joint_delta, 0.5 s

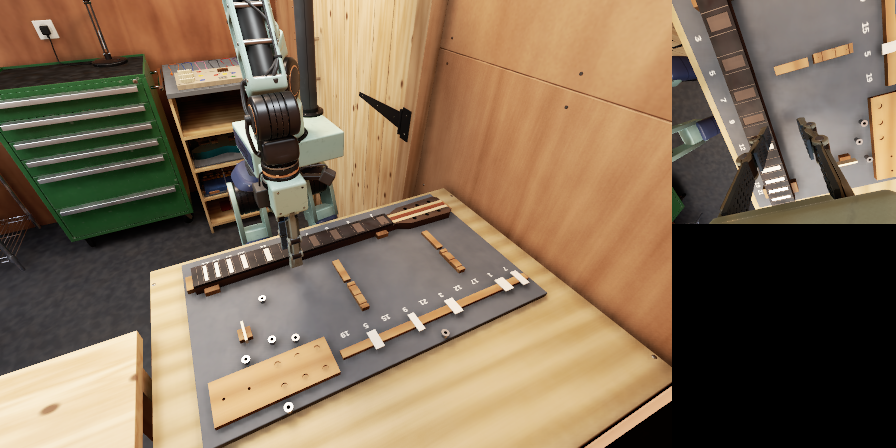R joints 40 23 25 125 -17 36 -90, 397 -121 87, 0 0 -100, 100 -5 0, 48. Torso joints 397. Base. Camera 879 -261 561, -69 35 -64, 46 89 -1

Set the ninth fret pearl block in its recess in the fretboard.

R360594492341477572621500 B500500500
